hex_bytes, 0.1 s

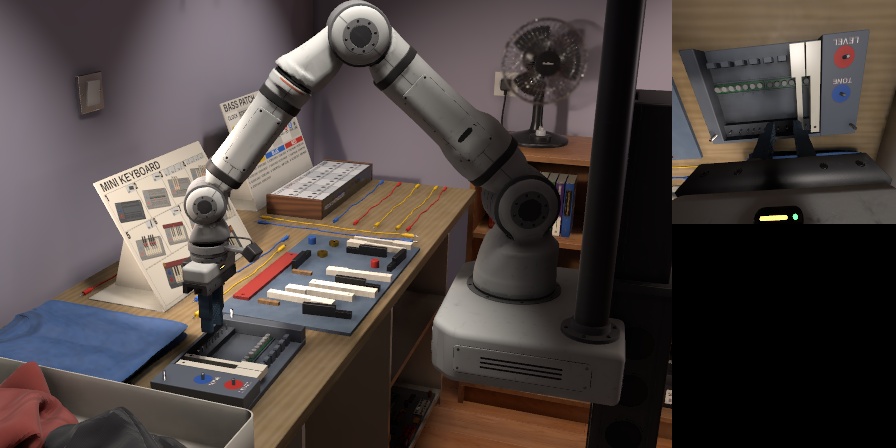R -217 623 1318, 0 100 0, -33 0 -95, 26. Base. Camera 718, 0 32 95, 100 0 0

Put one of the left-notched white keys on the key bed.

8076B98027FC7FC82BC48800800800
